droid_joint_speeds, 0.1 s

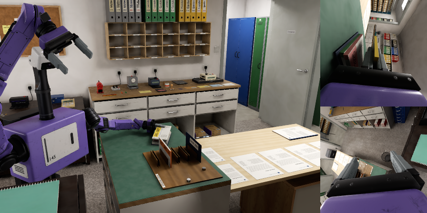R joints 150 24 107 64 43 140 14, 419 -128 676, 73 13 -67, -19 -90 -38, 94. L joints 133 134 61 50 140 69 -38, 216 841 59, 97 25 -5, 7 -6 100, 12. Torso joints 744. Base. Camera 1065 -738 782, -46 84 -30, 88 48 -1

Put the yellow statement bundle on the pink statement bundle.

[0.01, 0.02, 0.00, 0.02, 0.00, 0.01, 0.00, 0.00, -0.09, 0.07, 0.04, 0.12, -0.04, -0.10, -0.03, 1.00, 0.000, 0.000, 0.000, 0.00]
